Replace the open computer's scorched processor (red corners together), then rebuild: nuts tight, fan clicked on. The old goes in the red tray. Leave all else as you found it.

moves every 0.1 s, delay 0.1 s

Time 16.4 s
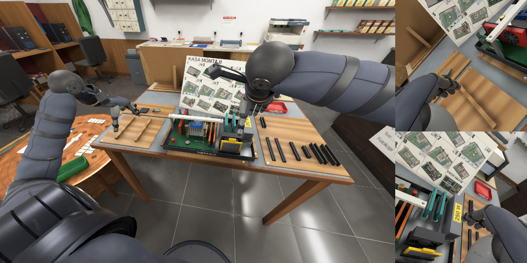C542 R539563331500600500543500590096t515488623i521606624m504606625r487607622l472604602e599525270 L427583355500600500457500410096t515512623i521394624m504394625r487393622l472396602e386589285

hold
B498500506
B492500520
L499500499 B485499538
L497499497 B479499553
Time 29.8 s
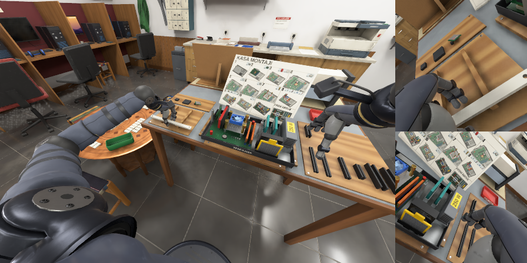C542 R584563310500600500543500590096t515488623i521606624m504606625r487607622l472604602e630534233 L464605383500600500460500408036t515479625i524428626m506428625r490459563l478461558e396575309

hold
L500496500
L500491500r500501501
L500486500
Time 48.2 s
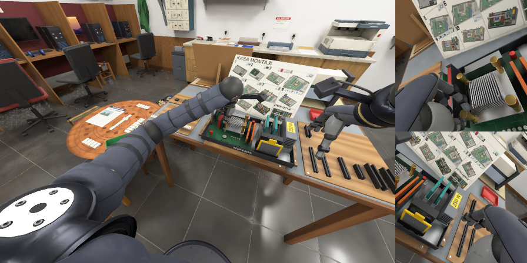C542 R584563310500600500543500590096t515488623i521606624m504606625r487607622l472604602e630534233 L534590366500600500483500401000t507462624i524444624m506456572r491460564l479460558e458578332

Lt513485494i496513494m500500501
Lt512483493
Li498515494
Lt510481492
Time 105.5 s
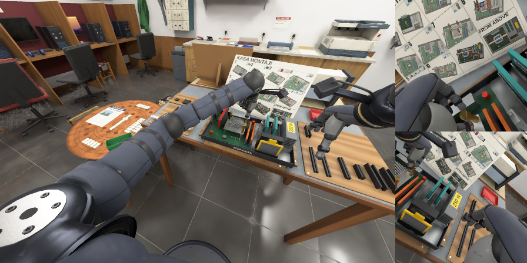C542 R584563310500600500543500590096t515488623i521606624m504606625r487607622l472604602e630534233 L561590376500600500459500409009t515471625i516438626m507456571r490460563l479461558e478569331

Lt488494500i511506500
Lt494493499i505507499
Lt503491499i499509498
Lt508488498i494512497
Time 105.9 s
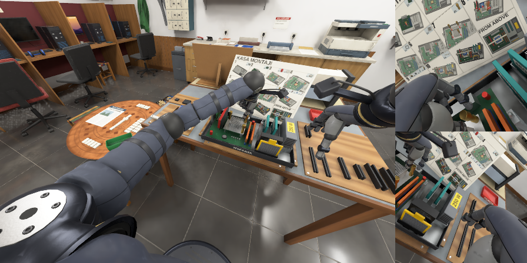C542 R584563310500600500543500590096t515488623i521606624m504606625r487607622l472604602e630534233 L561590376500600500459500409002t503467625i528444626m507456571r490460563l479461558e478569331

Lt510486498i494512497
Lt510492499i496508497
Li496508496
Lt511492498
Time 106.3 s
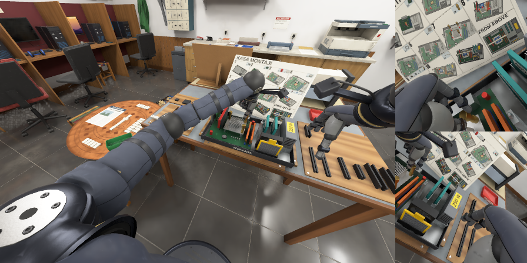C542 R584563310500600500543500590096t515488623i521606624m504606625r487607622l472604602e630534233 L561590376500600500459500409000t506464625i524446626m507456571r490460563l479461558e478569331

Lt511491497i496509496
Lt510490496i496510496
Lt510489496
Li497511496
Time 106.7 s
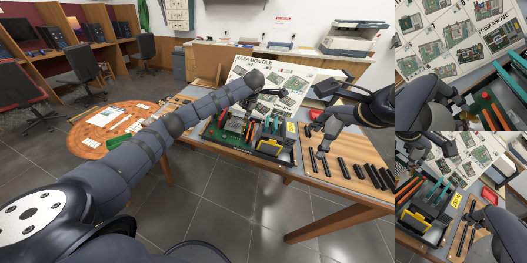C542 R584563310500600500543500590096t515488623i521606624m504606625r487607622l472604602e630534233 L561590376500600500458500409001t511466625i520443626m507456571r490460563l479461558e478569331

Lt508487496
hold
Lt502502499i498498499
Lt501505499i498495499
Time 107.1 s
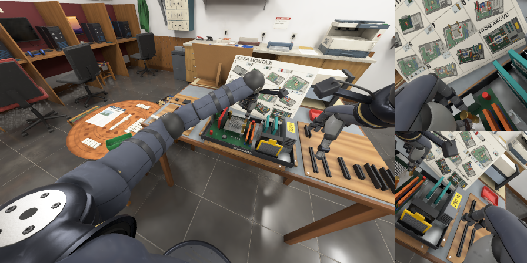C542 R584563310500600500543500590096t515488623i521606624m504606625r487607622l472604602e630534233 L561590376500600500459500409003t515467625i517442626m507456571r490460563l479461558e478569331

Lt499505500i499495500
Lt495502500i505498500
Lt490498500i510502500
Lt488494500i512505500
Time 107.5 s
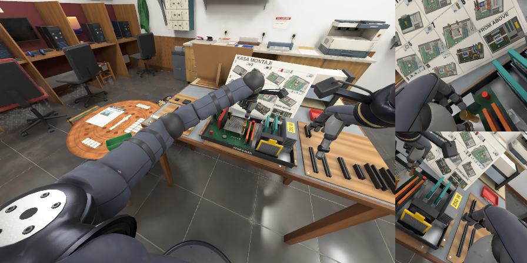C542 R584563310500600500543500590096t515488623i521606624m504606625r487607622l472604602e630534233 L561590376500600500459500409010t513472624i518437626m507456571r490460563l479461558e478570331

Lt491493500i508506500
Lt498492500i501508499
Lt506489498i495511497
Lt510486498i494513496
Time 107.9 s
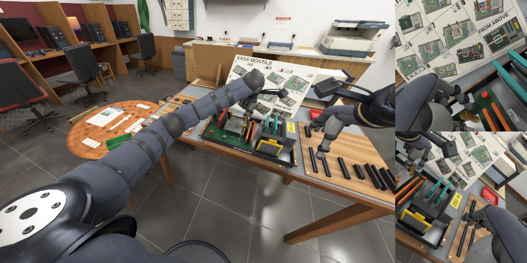C542 R584563310500600500543500590096t515488623i521606624m504606625r487607622l472604602e630534233 L561590376500600500459500409001t503466625i527445625m507456571r490460563l479461558e478569331

Lt512490498i496509497
Li496508497
Lt510492498
Li495508496
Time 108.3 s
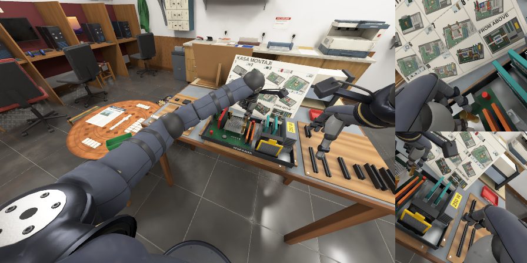C542 R584563310500600500543500590096t515488623i521606624m504606625r487607622l472604602e630534233 L561590376500600500459500409000t507464625i524446626m507456571r490460563l479461558e478569331

Lt510490497
Lt510489496i496510495
Lt510488496i497511496
hold
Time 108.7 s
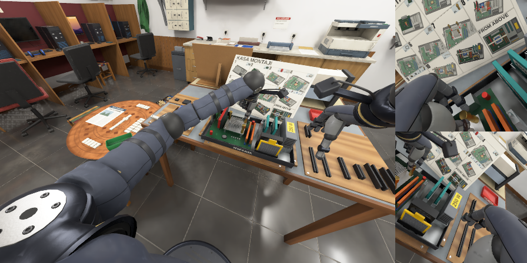C542 R584563310500600500543500590096t515488623i521606624m504606625r487607622l472604602e630534233 L561590376500600500459500409002t512466625i520443626m507456571r490460563l479461558e478569331

Lt507487496i499512496
Lt502501500i498499500
Lt501504500i498496500
Lt500505500i499496500
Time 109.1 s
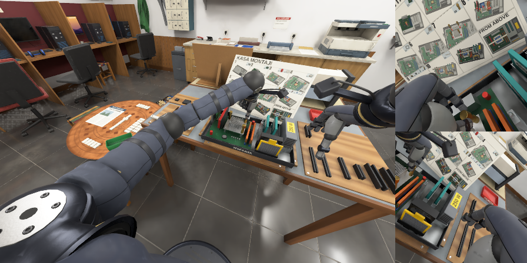C542 R584563310500600500543500590096t515488623i521606624m504606625r487607622l472604602e630534233 L561590376500600500459500409004t516468625i516441626m507456571r490460563l479461558e478569331

Lt497503499i503497499
Lt491500499i508500499
Lt487496500i511504500
Lt489494500i510506500
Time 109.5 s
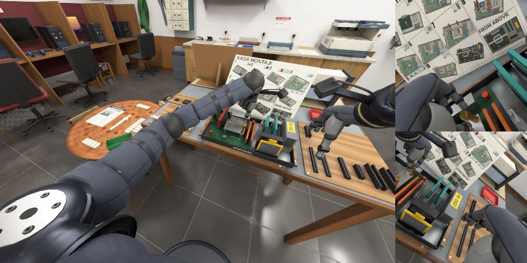C542 R584563310500600500543500590096t515488623i521606624m504606625r487607622l472604602e630534233 L561590376500600500459500409009t510471624i521438625m507456571r490460563l479461558e478570331

Lt496492500i504507500
Lt504490499i497510498
Lt509487498i494512497
Lt512489499
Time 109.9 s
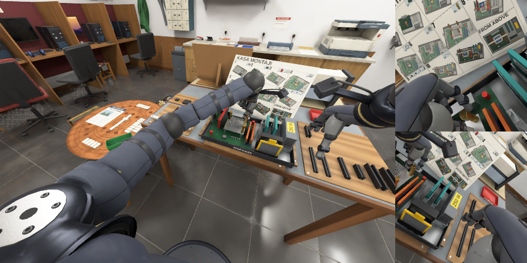C542 R584563310500600500543500590096t515488623i521606624m504606625r487607622l472604602e630534233 L561590376500600500459500409000t504466625i526446625m507456571r490460563l479461558e478569331

Li496508497
Lt510492498
Li496508496
Lt510491497i496509496
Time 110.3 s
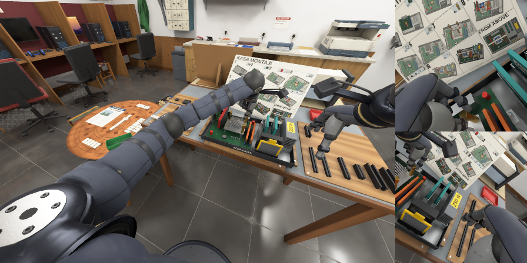C542 R584563310500600500543500590096t515488623i521606624m504606625r487607622l472604602e630534233 L561590376500600500459500409000t508464625i524445626m507456571r490460563l479461558e478569331

Lt510490496i495510495
Lt510489496
Lt510488496i497511496
hold
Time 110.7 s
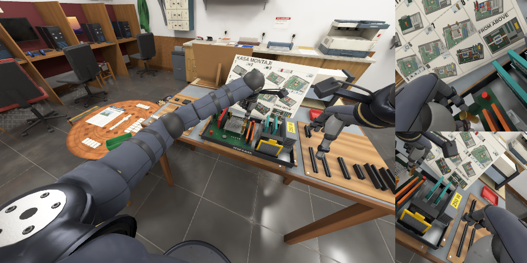C542 R584563310500600500543500590096t515488623i521606624m504606625r487607622l472604602e630534233 L561590376500600500459500409003t512467625i518442626m507456571r490460563l479461558e478569331

Lt503500500i498499500
Lt501503500i499497500
Lt500505500i499496500
Lt498504499i501497499
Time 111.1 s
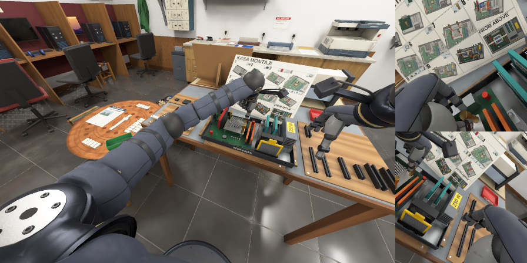C542 R584563310500600500543500590096t515488623i521606624m504606625r487607622l472604602e630534233 L561590376500600500459500409006t516469625i516439626m507456571r490460563l479461558e478569331

Lt493501500i505499500
Lt488497500i510502500
Lt487494500i511505500
Lt493493499i507507499
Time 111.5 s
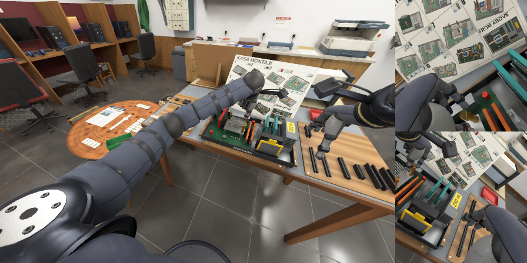C542 R584563310500600500543500590096t515488623i521606624m504606625r487607622l472604602e630534233 L561590376500600500459500409008t507470625i523439626m507456571r490460563l479461558e478570331

Lt501491499i500509498
Lt508488498i495512497
Lt511486498i494512497
Lt511491499i496508498
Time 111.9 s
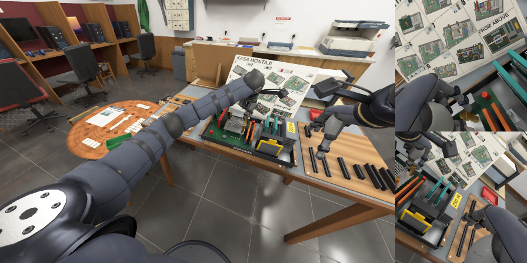C542 R584563310500600500543500590096t515488623i521606624m504606625r487607622l472604602e630534233 L561590376500600500459500409000t506463624i526446625m507456571r490460563l479461558e478569331

Li496508497
Lt510492498
Lt510491497i496509496
Lt511490496i496509495
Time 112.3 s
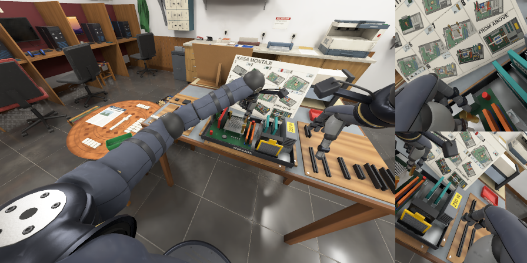C542 R584563310500600500543500590096t515488623i521606624m504606625r487607622l472604602e630534233 L561590376500600500458500409000t508465625i523445626m507456571r490460563l479461558e478569331

Li496510495
Lt510488496i496511495
Li498512496
Lt507487496
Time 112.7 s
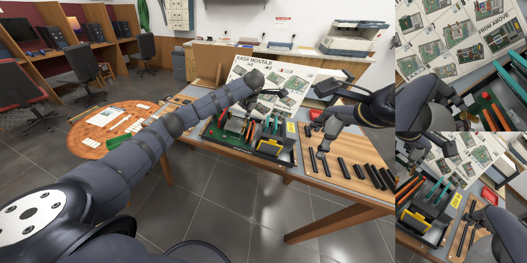C542 R584563310500600500543500590096t515488623i521606624m504606625r487607622l472604602e630534233 L561590376500600500459500409003t513467625i517442626m507456571r490460563l479461558e478569331

Lt502502500i499498500
Lt501505500i499496500
Li499496500
Lt496503500i504498500
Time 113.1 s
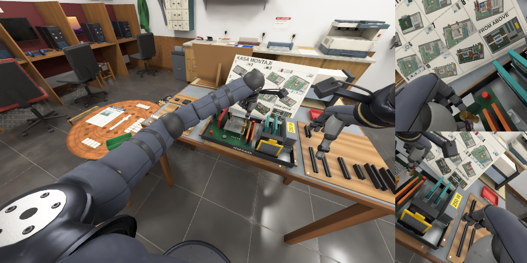C542 R584563310500600500543500590096t515488623i521606624m504606625r487607622l472604602e630534233 L561590376500600500459500409007t516470625i515439626m507456571r490460563l479461558e478569331

Lt490499500i509501500
Lt487495500i512504500
Lt490493500i509506500
Lt498492499i503507499
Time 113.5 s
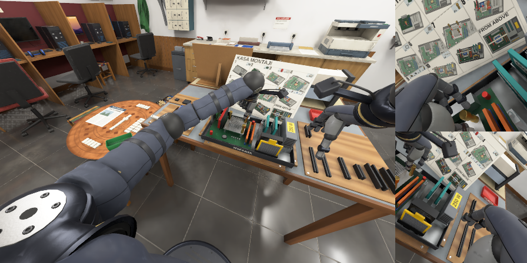C542 R584563310500600500543500590096t515488623i521606624m504606625r487607622l472604602e630534233 L561590376500600500459500409006t505469625i526440626m507456571r490460563l479461558e478570331

Lt505489498i496511497
Lt510486498i494513496
Lt512490499i495509497
hold
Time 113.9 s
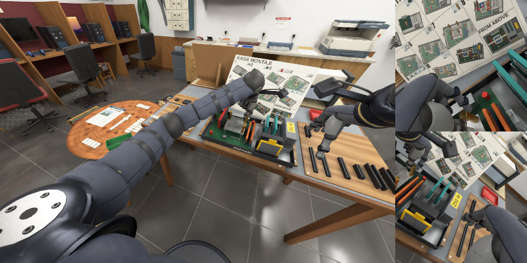C542 R584563310500600500543500590096t515488623i521606624m504606625r487607622l472604602e630534233 L561590376500600500459500409000t506463625i525447625m507456571r490460563l479461558e478569331

Lt510492498i496508497
Li496508496
Lt510490497i495509496
Lt510489496i495510495
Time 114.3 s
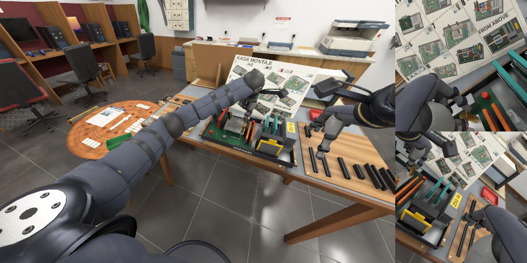C542 R584563310500600500543500590096t515488623i521606624m504606625r487607622l472604602e630534233 L561590376500600500458500409000t508465625i523445626m507456571r490460563l479461558e478569331

hold
Lt509488495i498512495
hold
Lt502501500i498499500
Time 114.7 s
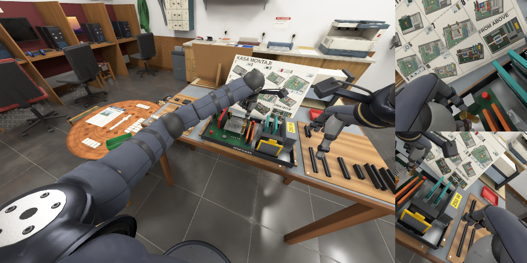C542 R584563310500600500543500590096t515488623i521606624m504606625r487607622l472604602e630534233 L561590376500600500459500409003t515467625i517442626m507456571r490460563l479461558e478569331

Lt501503500i499496500
Lt500504500i499495500
Lt498503500i502497500
Lt492501500i506500500
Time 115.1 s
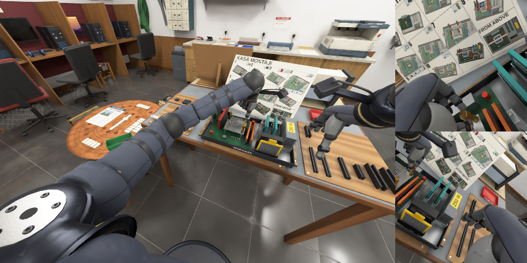C542 R584563310500600500543500590096t515488623i521606624m504606625r487607622l472604602e630534233 L561590376500600500459500409008t516470625i515438626m507456571r490460563l479461558e478570331

Lt488497500i511503500
Lt488494500i511506500
Lt494493499i506507499
Lt503490499i499509498
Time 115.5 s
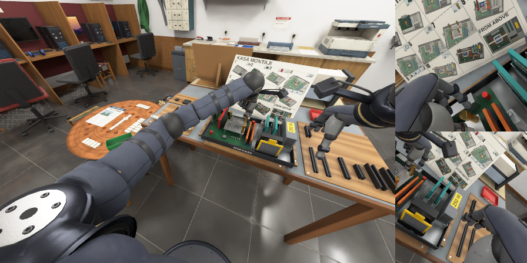C542 R584563310500600500543500590096t515488623i521606624m504606625r487607622l472604602e630534233 L561590376500600500459500409004t503468625i527441626m507456571r490460563l479461558e478570331

Lt508487498i494512496
Lt510486498i494512497
Lt510493499i496508498
Li496508497
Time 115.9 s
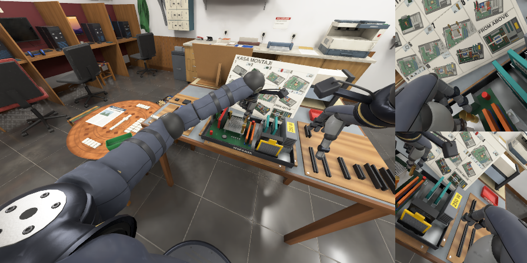C542 R584563310500600500543500590096t515488623i521606624m504606625r487607622l472604602e630534233 L561590376500600500459500409000t506463625i525447626m507456571r490460563l479461558e478569331

Lt510492498
Lt510491497i495508496
Lt511490496
Lt511489496i496510495
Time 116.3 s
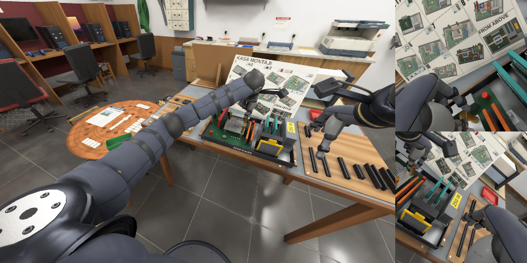C542 R584563310500600500543500590096t515488623i521606624m504606625r487607622l472604602e630534233 L561590376500600500458500409001t508465625i521444626m507456571r490460563l479461558e478569331

hold
Lt508487496i499512496
hold
Lt501502500i498498500
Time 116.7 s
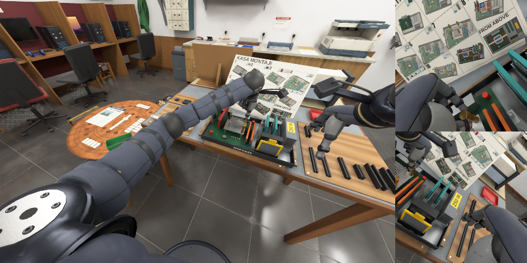C542 R584563310500600500543500590096t515488623i521606624m504606625r487607622l472604602e630534233 L561590376500600500459500409003t515467625i517442626m507456571r490460563l479461558e478569331

Lt500505500i498495500
Lt499505499i500496499
Lt494502500i504498500
Lt489498500i509502500
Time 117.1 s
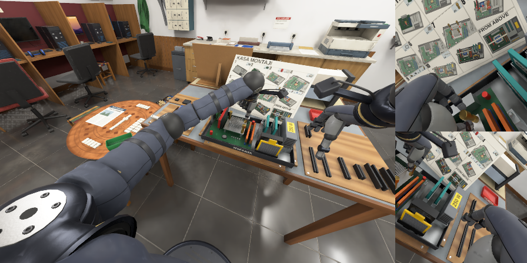C542 R584563310500600500543500590096t515488623i521606624m504606625r487607622l472604602e630534233 L560590376500600500459500409009t516471624i516438626m507456571r490460563l479461558e478570331

Lt487495500i511505500
Lt491493500i508506500
Lt499491500i502508499
Lt507489499i496511498
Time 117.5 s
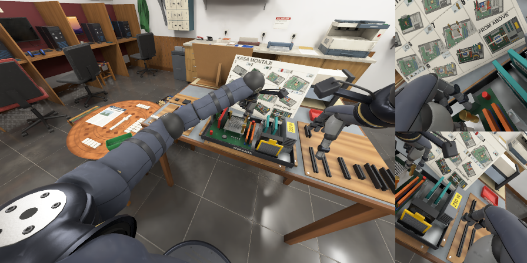C542 R584563310500600500543500590096t515488623i521606624m504606625r487607622l472604602e630534233 L561590376500600500459500409003t503467625i527443626m507456571r490460563l479461558e478569331

Lt510486497i494513496
Lt512490498i495509497
hold
Lt510492498i496508496
